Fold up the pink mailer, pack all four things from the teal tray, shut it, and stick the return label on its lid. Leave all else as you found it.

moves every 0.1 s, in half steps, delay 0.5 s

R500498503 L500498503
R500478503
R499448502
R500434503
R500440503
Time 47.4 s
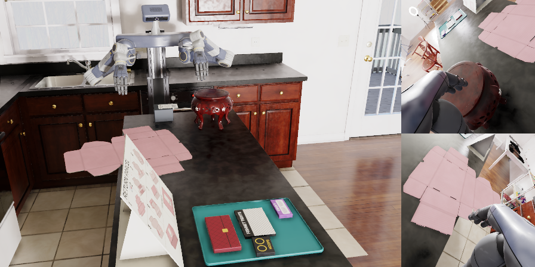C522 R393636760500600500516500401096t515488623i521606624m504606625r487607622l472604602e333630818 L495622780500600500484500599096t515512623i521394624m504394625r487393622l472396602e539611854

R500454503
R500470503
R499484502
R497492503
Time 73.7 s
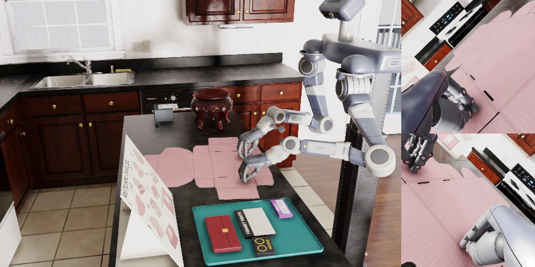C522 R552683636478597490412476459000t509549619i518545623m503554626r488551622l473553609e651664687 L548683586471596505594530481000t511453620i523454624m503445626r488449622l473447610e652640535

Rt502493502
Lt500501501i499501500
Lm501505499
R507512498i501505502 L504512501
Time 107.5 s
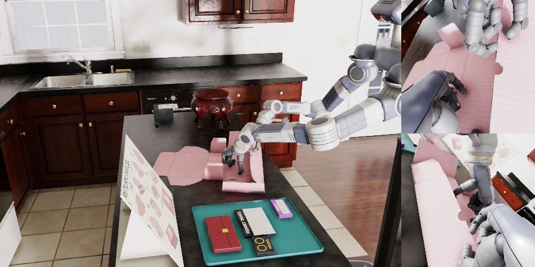C522 R557673630485598485429479433007t518531607i518564608m506543570r490541563l478540557e645648695 L536684609499600500548500412042t513493617i515415619m506457574r490460566l479461560e599613531

R569504573507500504500t500501500l501499501 L506528492t507502501i499501500
R570506572507500504500t500503500e596520507 L506526492
R572506573507500504500 Lt508503501
R572506573506500502500
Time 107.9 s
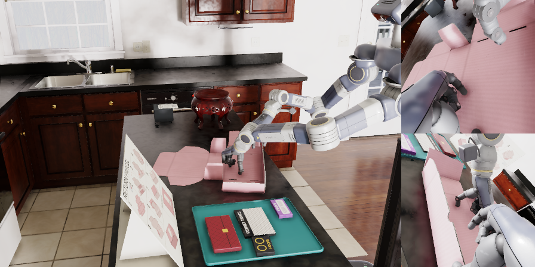C522 R567665634488599492429486431046t515504623i515586623m506543574r490540566l478540559e650647700 L536684608499600500548500412041t513492618i515414619m506457574r490460566l479461560e599613531

R569508570506500502500 Li500502500
R563512565507500504500
R546524551t499500500e570502478 Lt507504500
R525540536503498500500
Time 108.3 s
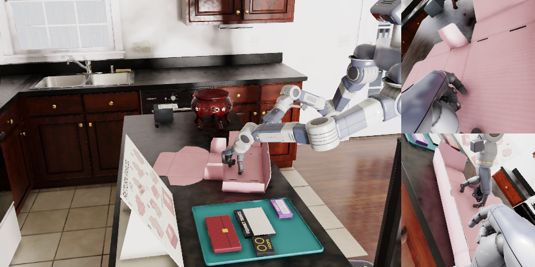C522 R582665650483599498429486431048t515503624i515590624m506543574r490540566l479539560e672653701 L536684608500600500548500412041t514491618i515414619m506457574r490460566l479461560e599613531

R502552520
R489556507 Lt507504501
R487544503 Lt507504501i500501500
R492528501502500501500t501500500
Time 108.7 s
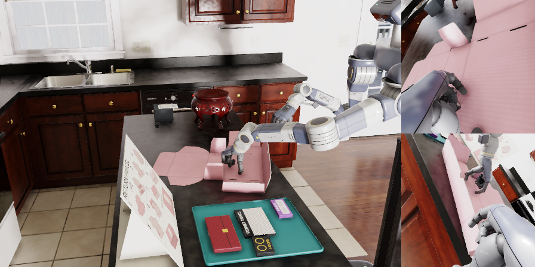C522 R596667666480598502429487431048t515504624i515590624m506543574r490540566l479539560e691655695 L536684608500600500548500412040t515491618i515414619m506457574r490460566l479461560e599613531

R497514497
hold
hold
Lt506504501
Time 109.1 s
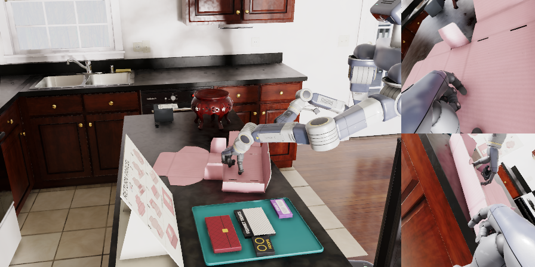C522 R596678670480598502430488430048t514504624i515590624m506543574r490540566l479539560e695656692 L536684608499600500548500412041t515492617i515414619m506457574r490460566l479461560e599613531

Lt506503501
Lt505503501
R498500499
hold
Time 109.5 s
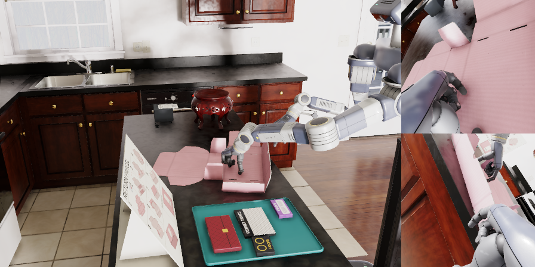C522 R595681670480598503430487430048t515504624i515590624m506543574r490540566l479539560e695657691 L536684608500600500548500412041t515492617i515414618m506457574r490460566l479461560e599613531

R498500499 Lt505503501i500501501
hold
Lt504503501
hold
R486504501497508500500
R461508509496518499500
R447510511494526501500
R451506506494530501500 Lt504502501
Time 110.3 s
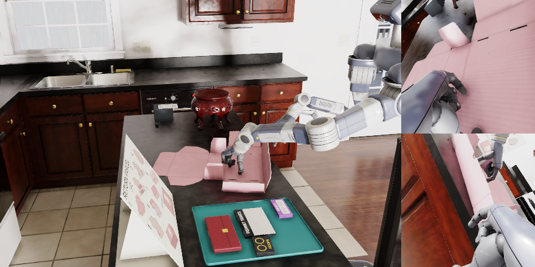C522 R595681670480598503430488430048t515504624i515590624m506543574r490540566l479539560e695657691 L536684608499600500548500412041t515492617i515414619m506457574r490460566l479461560e599613531

R454502498493532502500
R455500488493534502500 Lt503502501
R458500478494536501500t501499501i500502502
R463496472494536498500
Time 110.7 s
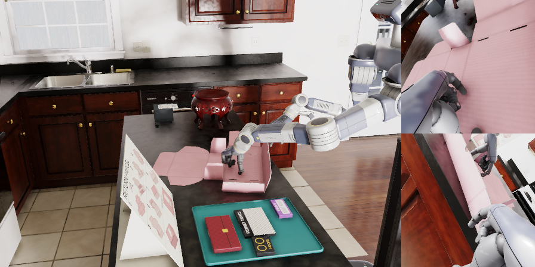C522 R588682671480598503422486439048t515504624i515590624m506543574r490540566l479539560e690659690 L536684608499600500548500412041t515492617i515414619m506457574r490460566l479461560e599613531

R468490463494534495500t500498501i499504501
R473482457494534492500
R477474455493534489500
R482470453495534488500i500502499
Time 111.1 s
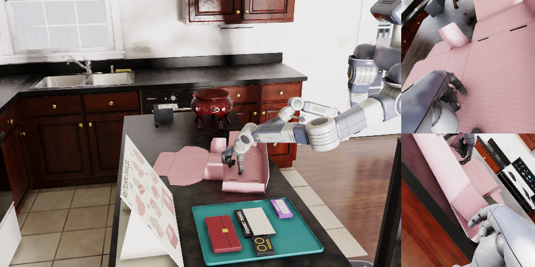C522 R579682669481598502409483462048t515503624i515589625m506543574r490540566l479539560e684662683 L536684608499600500548501412041t514491617i515414619m506457574r490460566l479461560e599613531

R483470452496532486500t500503498i500500499
R484474450496530486500t501503499i501498500
R487480450496522489500t500503497i501496497 Lt503502501
R491492451498510490500t500503496i501496496
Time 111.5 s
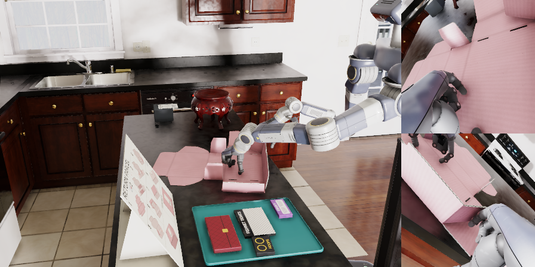C522 R573679661487599502401488488051t515501625i514592626m506543574r490540566l479539560e673663683 L536684608499600500548501412041t514491617i515414619m506457574r490460566l479461560e599613531

R493500458501502493500t500504493i500495492
R496504468t500503494i500497493 Li500502501
R499508476t500505491i500496492
R501508480498498499500t500504498i500498500e492498501
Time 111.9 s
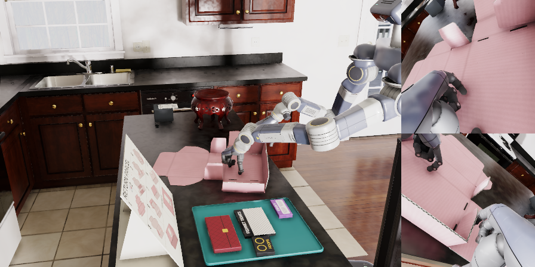C522 R570673650497600500401497510047t515505623i515590625m506543574r490540566l479539560e656658686 L536684608500600500548501412041t514491617i515414619m506457574r490460566l479461560e599613531

R501506483t500510497i501491499m500500499r500500498l500500498
R502506486t501517496i502483496m500500497r500500497l500500497
R502506488i502484494r500500497l501500497
R503504490t502517494i502485494m500500497r500500497l501501497
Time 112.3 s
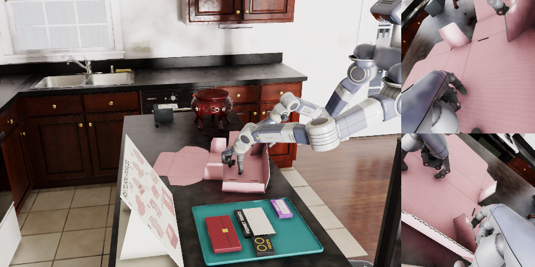C522 R569673643500600501401500511038t515510615i515583616m506543573r490540566l479539560e650656685 L536684608499600500548501412041t514491617i515414619m506457574r490460566l479461560e599613531

R504504493t501497496i500505496m500500502r500500502l500500502
R504502493t501495496r500501503l500500502
R502502494t500487502i501495498m500500503l500500503 Lt502502501i501502501
R502504494t502501499i500500499m500500502r500500502
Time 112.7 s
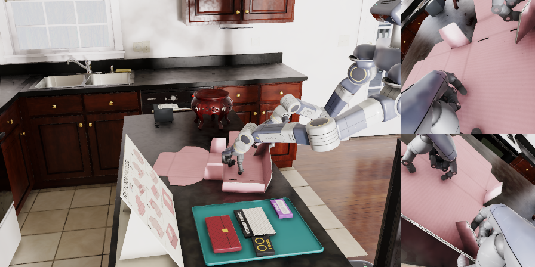C522 R569675640501600500401501511018t515523611i517568612m506544572r490540563l479539557e649656685 L536684608499600501548501412041t514491617i515414619m506457574r490460566l479461560e599613531

R502504494t501503498i500499499m500500501r500500501l500500501 Li501502500
Rt501512496i500496498m500500498r500500498l500500499
R501500498t502515495i502489495m500500497r500500497l500500497
R501498498t502519493i503484492m500500497
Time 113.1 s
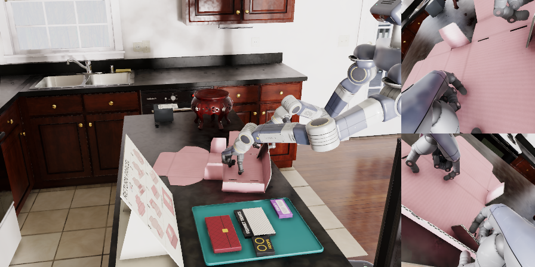C522 R570675639501600500401501511021t516520607i517569608m506544573r490540565l479539558e649657684 L536684608499600501548501412041t514491617i515414619m506457574r490460566l479461560e599613531

R501498498t501511497i501492497m500500497r500500497l501501497
Rt501509497i500496499m500500497r500500497
Rt502510496i501496499l501501498
Rt503514494i502490497m500500497r500500497l500500498
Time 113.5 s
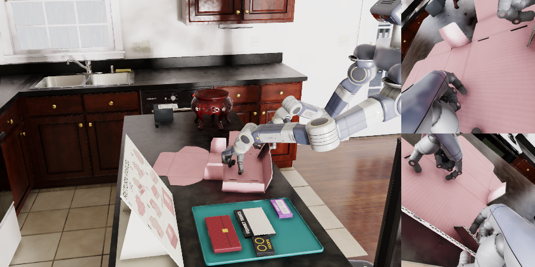C522 R571676638501600500401501511014t516525606i518564606m506544573r490540565l479539559e649657684 L536684608500600500549501413041t514491617i515414619m506457574r490460566l479461560e599613531

Rt503517492i502489497l500500498
Ri502488496m500500497r499500497l500500498
Rt502516491m500500497r499501498l500501498
Rt502514492i502490496m500500497
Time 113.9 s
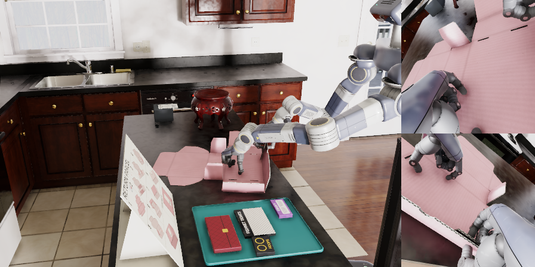C522 R571675638501600500401501511003t517533605i519556603m506545571r491540561l479540555e650657683 L536684608500600500549500413041t514491617i515414618m506457574r490460566l479461560e599613531

Rt502512492i502492496m500500497r500501499l500501499
Rt502510494i501493497m500500497r500501499
Rt501509494i500493497
Rt500508495i499493497m500499498r500501499
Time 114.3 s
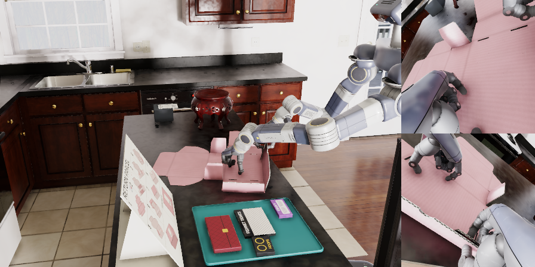C522 R571675638500600500401500511002t517534607i519555605m506546568r490540558l479541552e649657684 L536684608500600500549500413041t514491617i515414618m506457574r490460566l479461560e599613531

Ri501494498r500501499
Rt501504498i501497499
R500502500t501500500i500499500m500501501r500499500
R498500499501498498500t500498500i500501500 Li500503501
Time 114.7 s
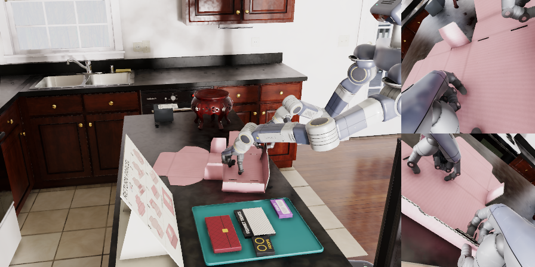C522 R571675638500600500401500511002t517534606i519556605m506546565r490542557l478542551e649657684 L536684608500600500549500413041t514491617i515414618m506457574r490460566l479461560e599613531

R498496499501496498500t500497500i499503500
R500490500500494500500t500496500i499504500
R501480498500492500500t500493501i499509501m500500502r500499502l500499501
R501470498500488500500t499485500i498519501m500497505r500499503l501497503
R498460499500484500500t498478507i496530511m500499505r500501505l500498505
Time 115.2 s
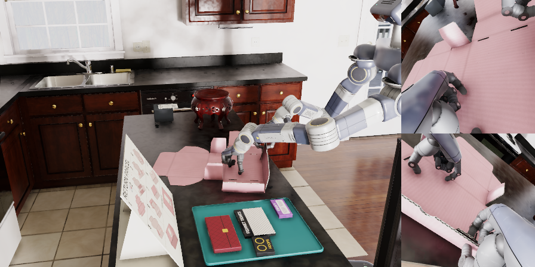C522 R571675638500600500401500510003t517533607i519557605m506546564r490541556l478542551e649657684 L536684608500600500549500413041t514491617i515414618m506457574r490460566l479461560e599613531

R499454502500482500500t499479514i498532517m500499505r500500506l500499503 Li501502501
R500448500500478500500t499477515i499526513m500499505l500500502e471472523
R500458500500482500500t499479508r500499504l501500502
R500480500t500487502
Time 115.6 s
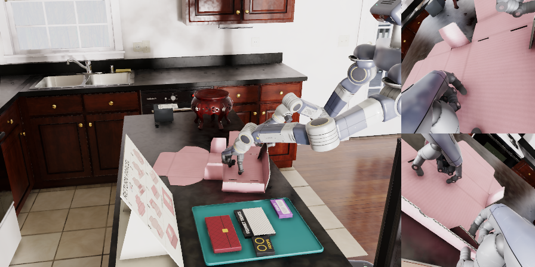C522 R571670638500600500400500504018t517524607i517569607m506545567r490540558l478540552e647655685 L536684608500600500549501413041t514491617i515414619m506457574r490460566l479461560e599613531

Rt500495500i501501501l500500502
Rt500498499l500500502
hold
Rt500499500
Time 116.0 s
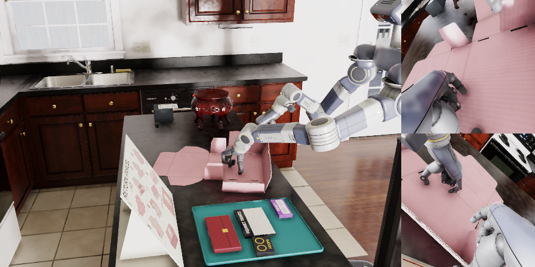C522 R571660638500600500401500489065t515494624i515605623m506544573r490540564l479539556e642651689 L536684608499600501549501413041t514491617i515414619m506457574r490460566l479461560e599613531

Rl500500501
R499502502 Li501502500
hold
hold
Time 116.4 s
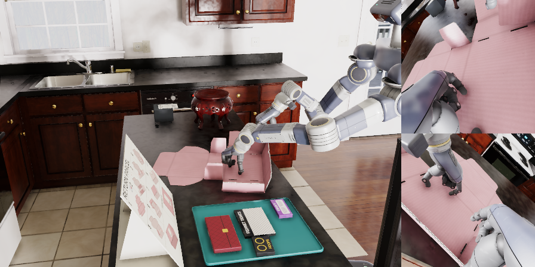C522 R571660638500600500401500489071t516489623i516606624m506543574r490540566l479539559e642650689 L536684608499600501549501413041t514491617i515414619m506457574r490460566l479461560e599613530

hold
hold
hold
Li500503501
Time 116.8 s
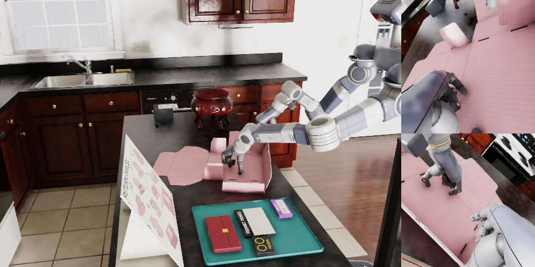C522 R571660638500600500401500489072t515488623i516606624m506543574r490540566l478539560e642650689 L536684608500600500549501413041t514491617i515414619m506457574r490460566l479461560e599613531

Rm500500506r500500502
Ri502500500m499505523r499499515l501498506
Ri504500501m498528544r497515543l501502528
Ri505500500m498551543r496548553l497527546
Rm499556525r498562537l492556538
Rm500530507r500551511l492561513
Rm500516499r501521499l498536496
Rr500510498l500515494
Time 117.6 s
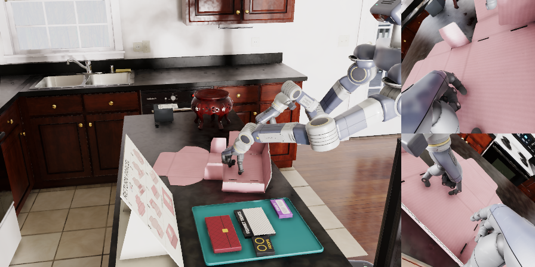C522 R571660638500600500401500489072t515488623i517605624m506545590r490538576l479537564e642650689 L536684608499600500549501413041t514491617i515414619m506457574r490460566l479461560e599613531

Rl500506497 L509514492t502504504i500499506
Rm500502500 L514474486t501504506i501498507e501476477
L524432478500500500500t502502505e502450457
L529404472501496506500t500500502i501499501e510432441
